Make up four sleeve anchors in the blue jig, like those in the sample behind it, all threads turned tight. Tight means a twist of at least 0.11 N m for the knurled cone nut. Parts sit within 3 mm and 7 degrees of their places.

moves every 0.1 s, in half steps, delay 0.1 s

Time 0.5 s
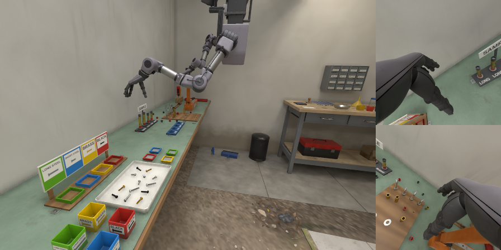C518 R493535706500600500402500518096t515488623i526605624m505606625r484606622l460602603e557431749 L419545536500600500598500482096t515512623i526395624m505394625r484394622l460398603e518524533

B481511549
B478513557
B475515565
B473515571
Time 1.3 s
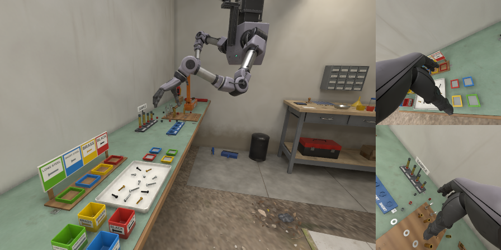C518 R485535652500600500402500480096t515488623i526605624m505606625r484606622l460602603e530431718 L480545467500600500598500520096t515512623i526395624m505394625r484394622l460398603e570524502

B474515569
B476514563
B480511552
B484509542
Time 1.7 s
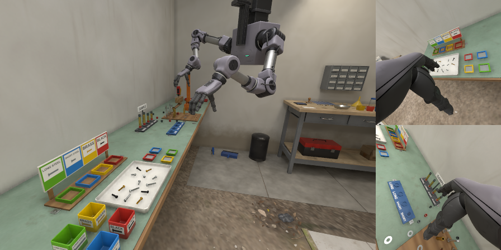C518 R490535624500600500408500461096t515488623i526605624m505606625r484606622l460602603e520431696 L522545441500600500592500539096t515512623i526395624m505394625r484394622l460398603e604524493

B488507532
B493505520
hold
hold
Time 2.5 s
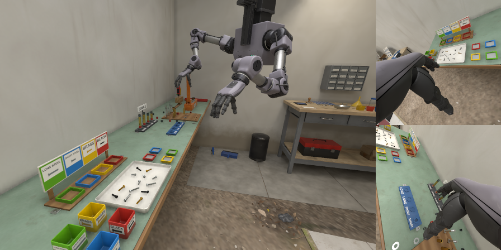C518 R493535613500600500412500453096t515488623i526605624m505606625r484606622l460602603e517431685 L540545433500600500588500547096t515512623i526395624m505394625r484394622l460398603e621524492

hold
Rr500498500
Rr502475500l502490504
Rr505445484l508461504
Rr504442458l512440482
Rr502464446l510450455
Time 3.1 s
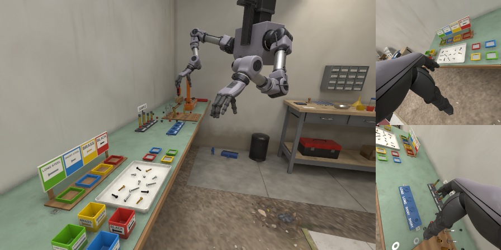C518 R493535613500600500412500453096t515488623i526605624m505606625r488562614l466574609e517431685 L540545433500600500588500547096t515512623i526395624m505394625r484394622l460398603e621524492

Rr500488466l504478458
hold
Rr500500496l500499494
Rr500501496l500500495
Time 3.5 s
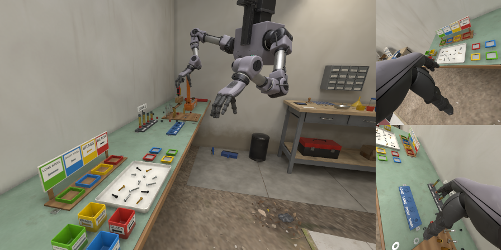C518 R493535613500600500412500453096t515488623i526605624m505606625r489539570l473538564e517431685 L540545433500600500588500547096t515512623i526395624m505394625r484394622l460398603e621524492

R492496504499502502500
R475490511500506506500r500500499l500501498
R450480521498512512500
R429470533495518520500
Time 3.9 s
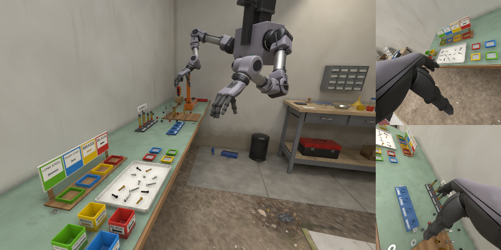C518 R489534614497600500410497456096t515488623i526605624m505606625r489540566l473538559e517431686 L540545433500600500588500547096t515512623i526395624m505394625r484394622l460398603e621524492

R412460548495524526500
R397450566497530528500
R388442586496536530500
R391440606495542532500
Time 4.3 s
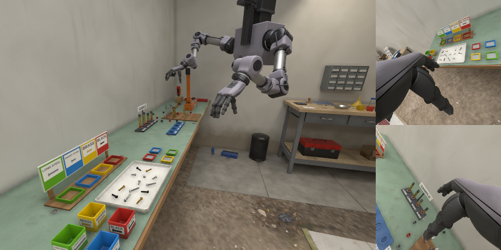C518 R468524626478598499406479475096t515488623i526605624m505606625r489540566l473538560e524435696 L540545433500600500588500547096t515512623i526395624m505394625r484394622l460398603e621524492

R397442627495548532500
R407450648495554528500
R427464657494558523500
R447482661492560516500
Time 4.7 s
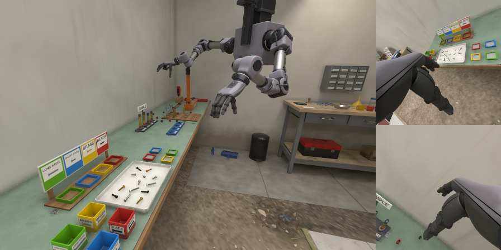C518 R446512655460591507409459510096t515488623i526605624m505606625r489540566l473538560e535449710 L540545433500600500588500547096t515512623i526395624m505394625r484394622l460398603e621524492

R467506662490560509500
R488530650489560502500
R507556627489556496500e533608490
R519574604486552491500
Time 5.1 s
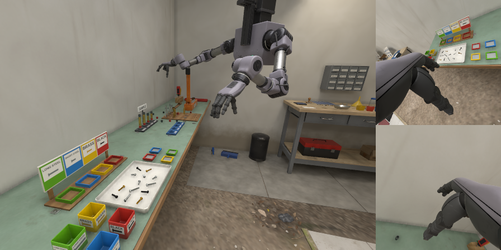C518 R440515688461590517425458551096t515488623i526605624m505606625r489540566l473538560e545472715 L540545433500600500588500547096t515512623i526395624m505394625r484394622l460398603e621524492

R528592577482546483500
R533598545482538479500
R535602521482534479500
R534598499483528477500
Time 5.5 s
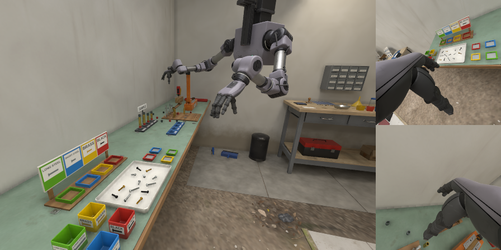C518 R447535702479597514441476577096t515488623i526605624m505606625r489540566l473538560e549494708 L540545433500600500588500547096t515512623i526395624m505394625r484394622l460398603e621524492

R529584483483520477500
R524572474484514480500
R520558473488510485500
R515542475491508489500
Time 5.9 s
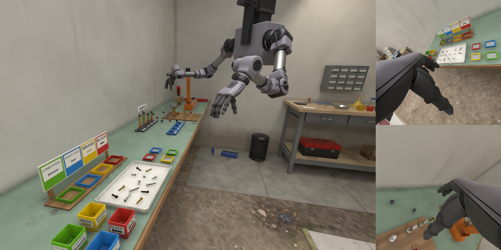C518 R454553698495600504450495587096t515488623i526605624m505606625r489540566l473538560e549510697 L540545433500600500588500547096t515512623i526395624m505394625r484394622l460398603e621524492

R510524484494504492500
hold
hold
R500500500
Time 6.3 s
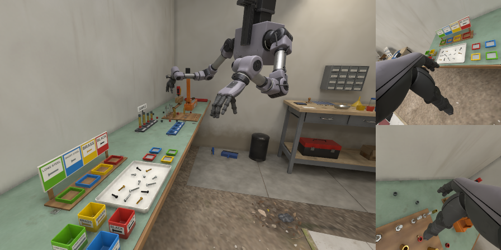C518 R456557695500600500452500588096t515488623i526605624m505606625r489540566l473538560e548514692 L540545433500600500588500547096t515512623i526395624m505394625r484394622l460398603e621524492

hold
Rt500501500i500499500m500499500
R500508500t500504501i500496501m500496500
R500520500t500507501i499493501m500492500
R500542500t500509501i499491501m500490500
R500562500t500510500i499490500m500490500
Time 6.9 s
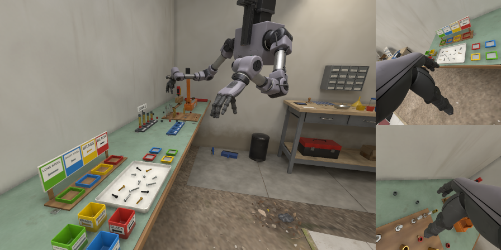C518 R456560695500600500453500588095t515492624i525601625m505602625r489540566l473538560e549515691 L540545433500600500588500547096t515512623i526395624m505394625r484394622l460398603e621524492

R500570500t500510500i499490500m500490500
R500570500t500511500i499490500m500489500
R500552500t500511500i499490500m500489500
R501532498t500511500i499490500m500489500
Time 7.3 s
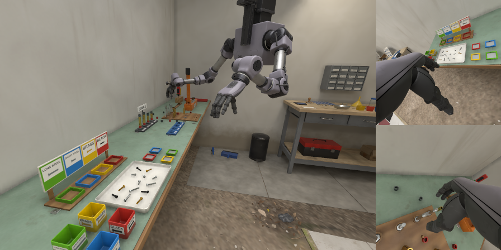C518 R455574695500600500452500588068t515505624i524588626m505589625r489540566l473538560e550521683 L540545433500600500588500547096t515512623i526395624m505394625r484394622l460398603e621524492

R500518500t500511500i499490500m500489500
R500508500t500510500i499489500m500489500
Rt500508500i499494500m500495500
R500502500t500502500i500496500m500496500
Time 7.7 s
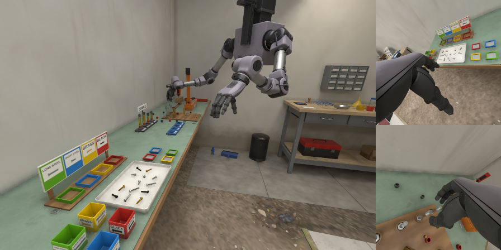C518 R455579695500600500452500588041t515518624i523574626m505574625r489540566l473538560e550523681 L540545433500600500588500547096t515512623i526395624m505394625r484394622l460398603e621524492

Rt500502500
Rt500502499i500497499m500497499
Rt499500500m500499500
R502508501t500502500i500495500m500496500
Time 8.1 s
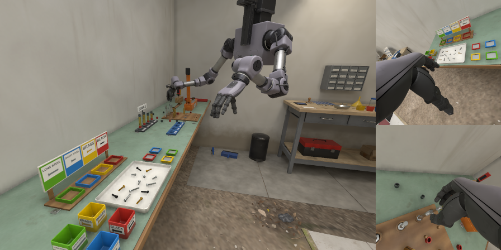C518 R455579695500600500452500588031t515523624i522569625m505570625r489540566l473538560e550523681 L540545433500600500588500547096t515512623i526395624m505394625r484394622l460398603e621524492

R502520501t500503500m500496500
R502536501t500504500i500496500m500495500
R502548501t500504500i499495500m500495500
R502548501t500504500i500495500m500496500
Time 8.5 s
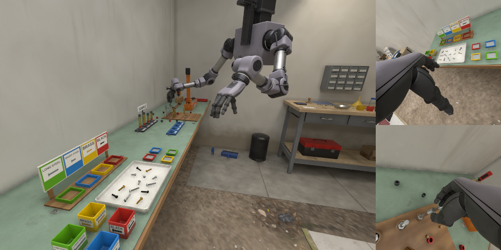C518 R456584695500600500452500588024t515526624i522565625m505565625r489540566l473538560e550524679 L540545433500600500588500547096t515512623i526395624m505394625r484394622l460398603e621524492

R501536498t500504500i500495500m500495500
R500520500t500504500i499494500m500495500
R500508500t500504500m500495500
Rt500504500
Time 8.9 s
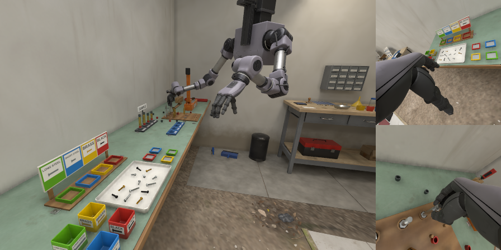C518 R456591695500600500452500588013t515531624i521558626m505559625r489540566l473538560e549526674 L540545433500600500588500547096t515512623i526395624m505394625r484394622l460398603e621524492

Rt500504500m500498500
Rt500504500
Ri500498500
Rt500505498i500495498m500497498r500500499l500500499
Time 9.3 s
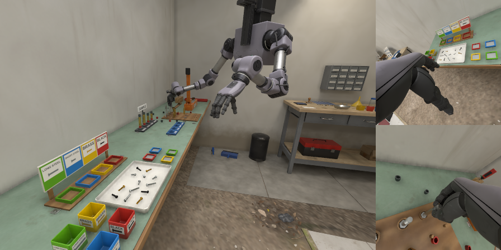C518 R456591695500600500452500588007t515534624i521557626m505556625r489540566l473538560e549526674 L540545433500600500588500547096t515512623i526395624m505394625r484394622l460398603e621524492

Rt501506498i499494498r500500497l500500497
Rt501505498m500498499
Rt501506498i500494498m500498500r500500497l500500497
Rt501508498i499493498m500497500r500500497l500500498
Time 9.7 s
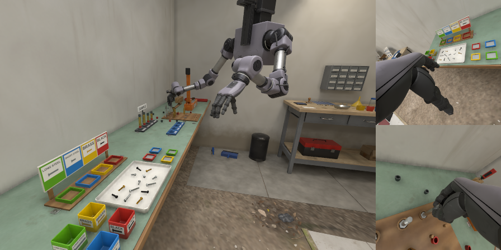C518 R456591695500600500452500588005t515535624i521556626m505554624r489540563l473538557e549526674 L540545433500600500588500547096t515512623i526395624m505394625r484394622l460398603e621524492

R497498501t501510497m500497499l500500498
Ri499493498r500500497l500500498
Rt502509498l500501498
Rt502507498r500501497l500501498
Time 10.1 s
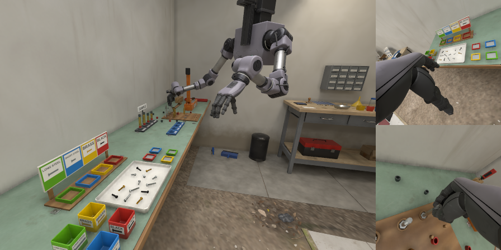C518 R456591695500600500452500588003t515535624i521555626m505553624r489540560l473538554e549526674 L540545433500600500588500547096t515512623i526395624m505394625r484394622l460398603e621524492

Rt502506499i500495498m500499500l500501498
R500494500t501504499i500496498m500500501r500501499l500501499
R500482500t501503499m500501500r500501500
R499470502i500496499r500500501l500500501
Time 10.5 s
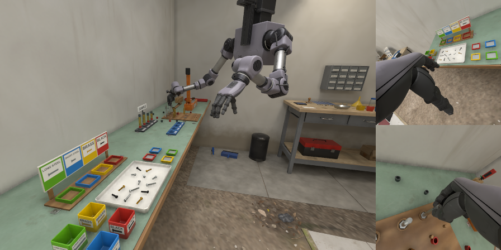C518 R456590695500600500452500588004t515535624i521556626m505553625r488541558l472539552e549526674 L540545433500600500588500547096t515512623i526395624m505394625r484394622l460398603e621524492

R500456500498494499500r500500502l500500502
R501448498498488499500t500504499m500499500
R503440492500480500500t501507498i500494498m500498500
R503438478500472500500r500501499l500500499
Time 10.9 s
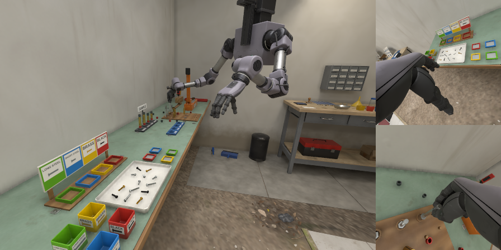C518 R456581695500600500447500585005t515535624i521555626m505553624r488541559l472539554e551524681 L540545433500600500588500547096t515512623i526395624m505394625r484394622l460398603e621524492

R507440456500464500500r500501498
R511450432501458498500
R516472404499452497500t501505499i500495499
R519492384498446499500r500499501
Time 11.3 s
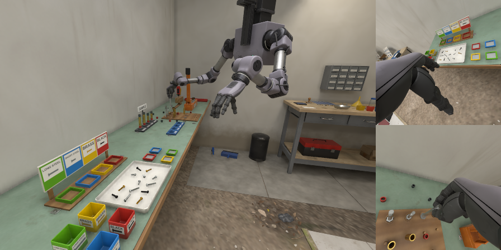C518 R458569684500600501425499567004t515535624i521555626m505553625r488542558l472539553e556520689 L540545433500600500588500547096t515512623i526395624m505394625r484394622l460398603e621524492

R523504372498442499500t501504500i500496499m500500499l500500501
R521508370498440499500t501503499m500501500r500499502
R519506371497440501500r500500502l500499502
R521506370498440499500t500502499i500497499r500500503l500499502
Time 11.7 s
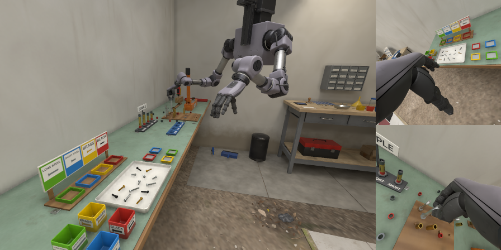C518 R462569656500600500404500529005t515534625i521555626m505553624r488541559l473539554e562528681 L540545433500600500588500547096t515512623i526395624m505394625r484394622l460398603e621524492

R522508374500442500500r500499503l500499502
R520508369498442499500l500500502
R521508372498442499500
R521506372498440499500r500500501l500500501
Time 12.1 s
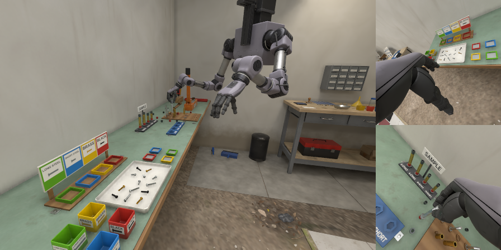C518 R467571629500600500401500486006t515534624i521555626m505554625r489540562l473538556e566536664 L540545433500600500588500547096t515512623i526395624m505394625r484394622l460398603e621524492

R521506370500440500500
R521508370500442500500
R520508374498442499500
R520510380498442499500
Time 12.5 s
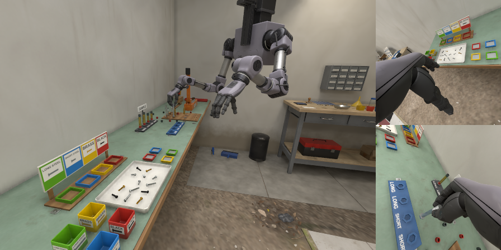C518 R472573600500600501417500445006t515534624i521555626m505554625r489540563l473538557e566540643 L540545433500600500588500547096t515512623i526395624m505394625r484394622l460398603e621524492

R518520392498448499500
R515528414500456500500
R509532456500470500500
R503530484498482499500
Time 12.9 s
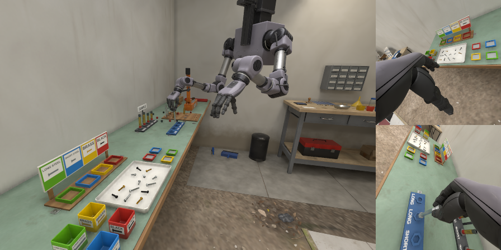C518 R475577579500600500442501419006t515534624i521555626m505554625r489540563l473538557e563538627 L540545433500600500588500547096t515512623i526395624m505394625r484394622l460398603e621524492

R500520500498492499500
R499510502500496500500
hold
hold
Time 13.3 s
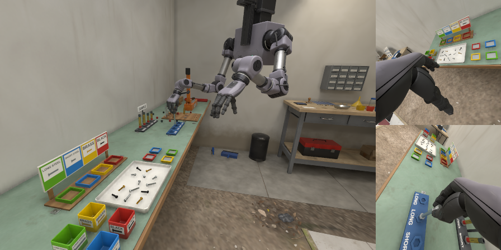C518 R475581579500600500447500415006t515534624i521555626m505554625r489540563l473538557e562537626 L540545433500600500588500547096t515512623i526395624m505394625r484394622l460398603e621524492

R499508502499500502500
R499516502499500504500
R500522500498498506500
R500526500497498508500
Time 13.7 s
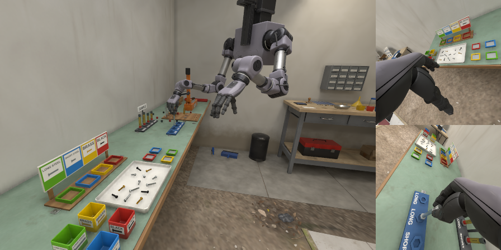C518 R475584579499600499447499415006t515534624i521555626m505554625r489540563l473538557e562537627 L540545433500600500588500547096t515512623i526395624m505394625r484394622l460398603e621524492

R499524502498498506500
R499518502499498504500
R498510499
Rt501503500
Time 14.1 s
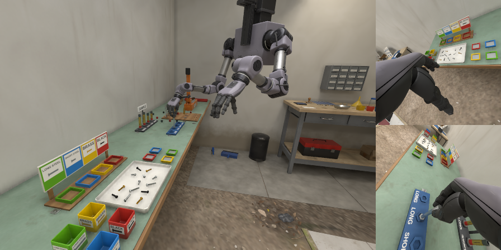C518 R475588579495600498449496414006t515534624i521555626m505554625r489540563l473538557e563538628 L540545433500600500588500547096t515512623i526395624m505394625r484394622l460398603e621524492

hold
R500498500
hold
R502504501t500502499i500498499
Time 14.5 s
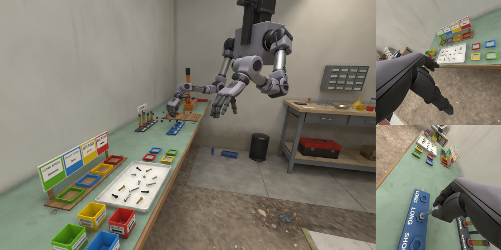C518 R475588579495600498449496414006t515534625i521555626m505554625r489540563l473538557e563538628 L540545433500600500588500547096t515512623i526395624m505394625r484394622l460398603e621524492

R502508501
R500510500r500500501l500500501
R500510500
R500506500t501503499
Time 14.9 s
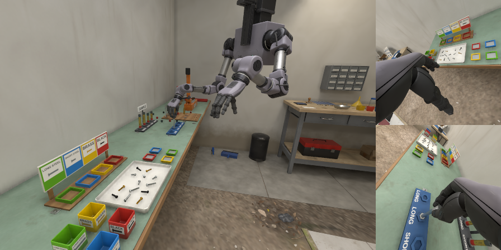C518 R475590579495600498449496414006t515534625i521555626m505554625r489540564l473538557e564538628 L540545433500600500588500547096t515512623i526395624m505394625r484394622l460398603e621524492

Rt501505499i500497499m500499500r500500499
Rr500500498l500500499
Rt501506499i500496499m500498500r500500497l500500498
Rt501504499i500497499m500499499r500500498
Rt500501500i500499500m500500499r500500501l500500501
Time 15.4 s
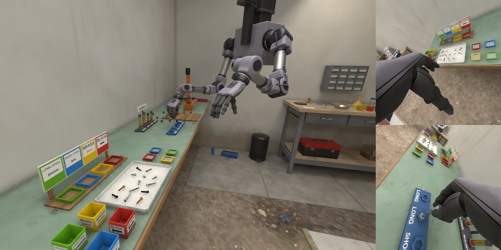C518 R475591579495600498449495414005t515534624i521555626m505554625r489540563l473538557e564538628 L540545433500600500588500547096t515512623i526395624m505394625r484394622l460398603e621524492

R500500500t500499500i500501500m500501500r500500502
R500498500t500499500
R500494500t500499500i500501500m500501501
R500484500t500499500i500501500m500502500
R500470500t500497500i500503500m500504500
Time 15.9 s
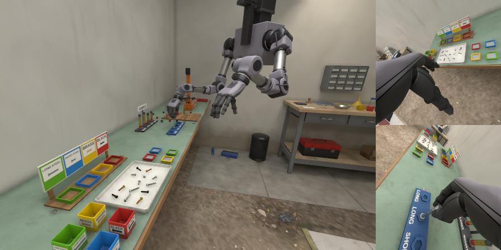C518 R475590579495600498449496414008t515533625i521556626m505555625r489540563l473538558e564538628 L540545433500600500588500547096t515512623i526395624m505394625r484394622l460398603e621524492

R499450504500502500500t500494500i501508500m500509500r500500501
R494434513500506500500t500491499i501511499m500511500r500500502l500500501
R484444547501512498500t500491499i501511499m500511500
R474462582501516496500t500495500r500500502l500499501
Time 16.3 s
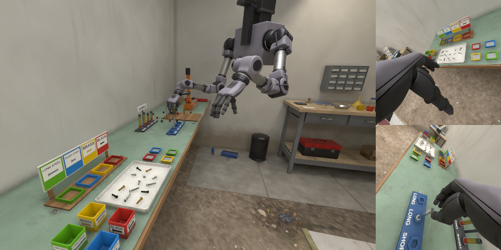C518 R475580580494600498447495415021t515527624i522563626m505564625r489540564l473538558e564538628 L540545433500600500588500547096t515512623i526395624m505394625r484394622l460398603e621524492

R467482607501518498500
R463492619501520498500t500501500
R465500619501520498500t500501500
R463500619501520498500
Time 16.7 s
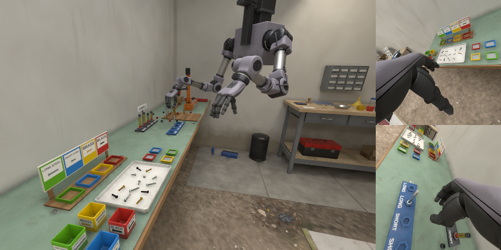C518 R468575601496600499436497423033t515522624i523570625m505570625r489540566l473537559e560538647 L540545433500600500588500547096t515512623i526395624m505394625r484394622l460398603e621524492

R464498617501518498500
R463498619501520498500
R462498622501520498500
R463500619501520498500
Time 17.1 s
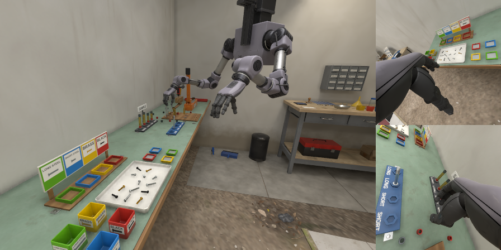C518 R460574627498600500425498433032t515523624i523570625m505570625r489540566l473537559e555531670 L540545433500600500588500547096t515512623i526395624m505394625r484394622l460398603e621524492

R464498617501520498500
R464502617501520498500
R471512598500516500500
R478526577500514500500
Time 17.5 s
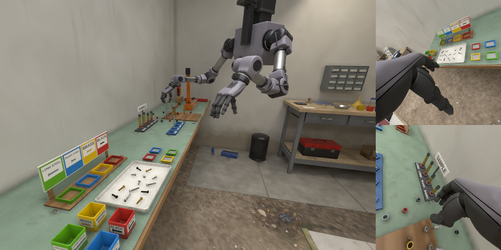C518 R453574652500600500416500445032t515523624i523570625m505570625r489540566l473537559e551520686 L540545433500600500588500547096t515512623i526395624m505394625r484394622l460398603e621524492

R487532544500510500500
R495528515500506500500
R499520502
R500512500502502501500
